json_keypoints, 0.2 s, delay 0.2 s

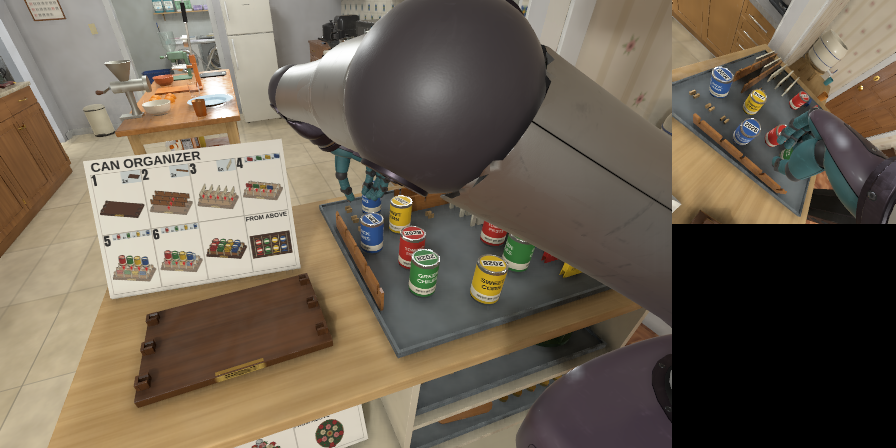R 569 182 207, 0 0 -100, 17 -99 0, 21, tips 15 29 125, 21 64 126, 4 65 125, -12 66 122, -28 67 109. Base. Camera 32 382 528, 79 -22 -57, -30 -95 -5
{"arm": {"points": [569.5, 182.7, 327.1, 565.9, 202.3, 207.0, 572.8, 162.1, 207.2], "thumb": [15.0, 28.7, 124.5], "index": [21.0, 64.4, 125.7], "middle": [4.1, 64.5, 125.5], "ring": [-12.5, 65.5, 121.8], "little": [-27.7, 67.3, 109.1]}, "base": [0.0, 0.0, 0.000]}

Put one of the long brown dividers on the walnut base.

{"arm": {"points": [569.5, 182.5, 279.6, 565.9, 202.2, 159.5, 572.8, 161.9, 159.7], "thumb": [15.0, 28.4, 124.6], "little": [-27.6, 67.2, 109.1]}, "base": [-0.1, 0.1, 0.000]}
